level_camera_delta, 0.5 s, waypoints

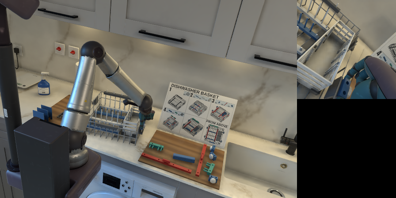R 72 795 1190, 2 100 1, 21 -1 98, 22, tips 15 22 124, 16 72 125, 6 45 62, -10 42 56, -22 41 51. Base. Camera 900, 6 47 88, 99 -13 0

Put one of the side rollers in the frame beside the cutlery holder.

R500506499500500500485t501514497i501487497m500499501r500500500l500500500
